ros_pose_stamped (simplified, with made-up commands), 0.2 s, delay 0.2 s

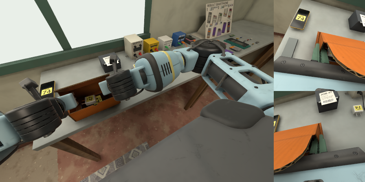R 551 -93 111, 77 0 -64, 1 -100 1, 3. L 552 107 110, 77 -1 -63, -2 -100 -1, 3. Base. Camera 203 -37 448, 56 -31 -77, -48 -88 0
right_pose: {position: {x: 0.5514, y: -0.0931, z: 0.1114}, orientation: {x: 0.906, y: 0.007, z: 0.423, w: 0.003}}
right_gripper: {position: 0.0025}
left_pose: {position: {x: 0.5522, y: 0.1068, z: 0.1098}, orientation: {x: -0.904, y: 0.011, z: -0.428, w: 0.001}}
left_gripper: {position: 0.0026}
base: {forward: 0.0000, left: 0.0000, turn_left: 0.000}

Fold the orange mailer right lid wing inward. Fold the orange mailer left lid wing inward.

right_pose: {position: {x: 0.5510, y: -0.0923, z: 0.1090}, orientation: {x: 0.908, y: 0.010, z: 0.418, w: 0.003}}
right_gripper: {position: 0.0045}
left_pose: {position: {x: 0.5516, y: 0.1057, z: 0.1104}, orientation: {x: -0.905, y: 0.012, z: -0.425, w: 0.003}}
left_gripper: {position: 0.0206}
base: {forward: 0.0002, left: -0.0002, turn_left: 0.000}
